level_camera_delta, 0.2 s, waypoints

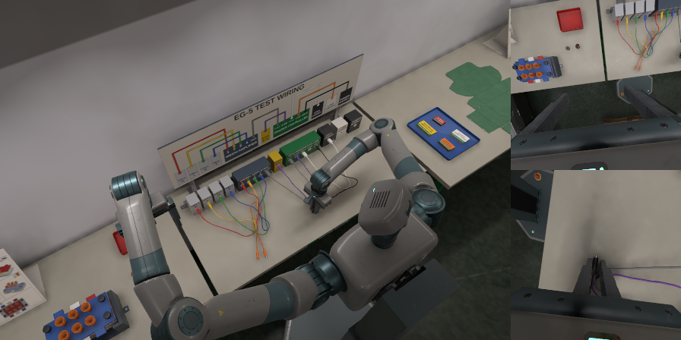R 223 1498 814, 0 100 1, -63 -1 77, 17. L -333 971 455, 0 100 0, 85 0 53, 128. Base. Camera 1513, -3 82 57, 100 4 0

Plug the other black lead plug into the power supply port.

R501502498499500499492 L500500500 B500500500
